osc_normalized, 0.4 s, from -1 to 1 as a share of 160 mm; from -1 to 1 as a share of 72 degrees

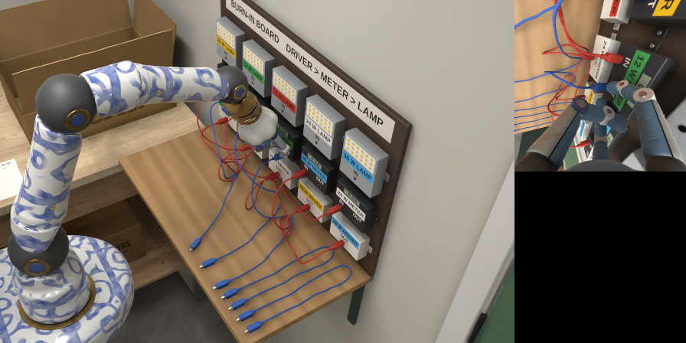R 604 -4 177, 47 0 -88, 86 -25 45, 29, tips 0 28 102, 17 10 147, -16 11 147. Base. Camera 25 -831 1053, 40 61 -68, 85 -53 2

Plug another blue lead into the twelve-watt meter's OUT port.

[-0.116, 0.015, 0.063, 0.323, -0.024, -0.590, 0.60, 0.000, 0.000, 0.000, 0.000, 0.000, 0.000, 0.000, 0.000, 0.000, 0.000, 0.000, 0.000]
